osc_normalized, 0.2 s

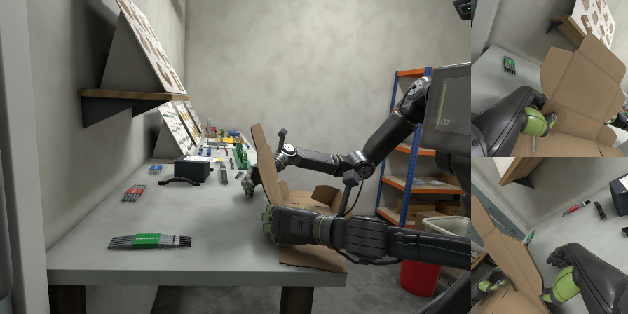R 579 -100 899, -3 94 -35, 99 -1 -10, 52, tips 14 15 124, 21 80 125, 4 83 125, -13 85 122, -27 84 109. L 567 83 886, 2 -95 -31, -100 1 -8, 0, tips 23 -47 120, 22 -63 126, 5 -57 125, -12 -57 120, -21 -57 108. Base. Camera 722 729 1144, -7 -98 -19, -100 6 5

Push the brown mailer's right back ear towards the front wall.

[-0.020, 0.006, 0.005, 0.016, 0.011, 0.003, 0.07, 0.001, 0.022, -0.001, 0.000, -0.020, 0.000, 0.000, -0.021, 0.000, 0.000, -0.023, 0.000, 0.001, -0.027, 0.000, 0.000, 0.000, 0.000, 0.000, 0.000, 0.000, 1.00, 0.000, 0.000, 0.000, 0.000, 0.000, 0.000, 0.000, 0.000, 0.000, 0.000, 0.000, 0.000, 0.000, 0.000, 0.000, 0.000, 0.000, 0.000]
